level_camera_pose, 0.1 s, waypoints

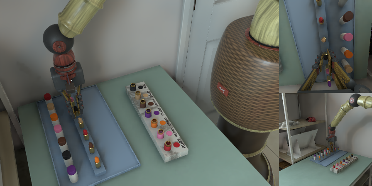R -221 645 632, 0 100 1, -93 1 -37, 14. Base. Camera 1480, 0 67 74, 100 0 0
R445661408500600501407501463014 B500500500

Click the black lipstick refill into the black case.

R447652411500600501407500464000
